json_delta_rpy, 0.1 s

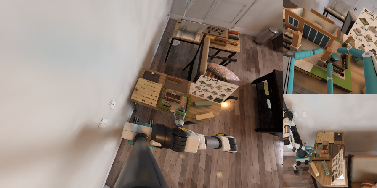R 336 -400 92, 92 -12 -38, -14 -99 -2, 46, tips 0 -30 199, 25 15 199, -25 14 199. Base. Camera 27 -1 1212, 35 8 -93, 20 -98 -1

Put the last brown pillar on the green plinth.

{"arm": {"position": {"x": 2.1, "y": 11.1, "z": 16.6}, "grip": 0.25, "thumb": {"thumb_x": 0.0, "thumb_y": 1.9, "thumb_z": 0.0}, "index": {"index_x": -1.0, "index_y": -0.9, "index_z": -0.1}, "middle": {"middle_x": 1.2, "middle_y": 0.0, "middle_z": 0.0}}}
